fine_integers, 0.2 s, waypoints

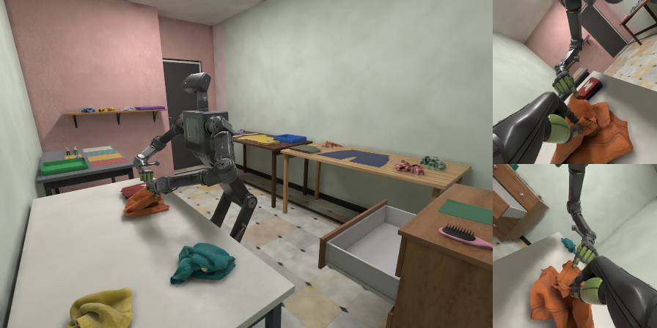R 367 -54 880, 14 49 -86, -7 87 49, 0, tips 11 44 125, 17 53 126, 7 45 63, -10 43 56, -22 42 51. L 379 81 874, 12 -50 -86, 9 87 -49, 0, tips 15 -40 125, 16 -54 126, 6 -45 63, -10 -43 56, -22 -41 51. Base. Camera 704 1317 1370, -58 -77 -27, -80 61 -2
36721,-5356,87999,-491,28902,7622,0,1091,4398,12472,1671,5304,12609,655,4502,6323,-1042,4316,5612,-2186,4180,5083,37935,8140,87382,826,28963,-7713,0,1512,-4019,12515,1611,-5441,12633,605,-4488,6303,-994,-4284,5610,-2166,-4141,5118,0,0,0

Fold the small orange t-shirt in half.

36869,-5376,88147,-480,28905,7621,0,1987,8439,10260,2530,1193,10023,658,4480,6302,-971,4270,5590,-2132,4122,5179,38084,8126,87528,816,28951,-7756,32,2003,-8087,10162,2499,-1346,10143,605,-4496,6302,-1023,-4238,5634,-2104,-4066,5142,20,23,-2
